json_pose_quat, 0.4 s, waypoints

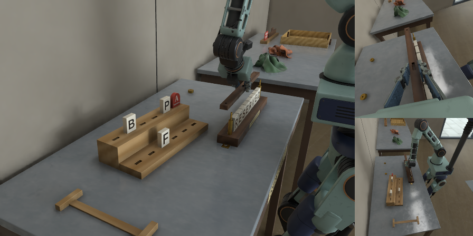R 352 -114 934, 1 -77 -64, -100 -1 0, 25. Base. Camera 84 958 1292, 40 -82 -41, -89 -45 1
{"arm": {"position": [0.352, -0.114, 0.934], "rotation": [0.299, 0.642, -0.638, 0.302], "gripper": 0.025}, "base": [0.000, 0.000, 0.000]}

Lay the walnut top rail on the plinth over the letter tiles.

{"arm": {"position": [0.330, -0.113, 0.925], "rotation": [0.298, 0.644, -0.638, 0.300], "gripper": 0.001}}
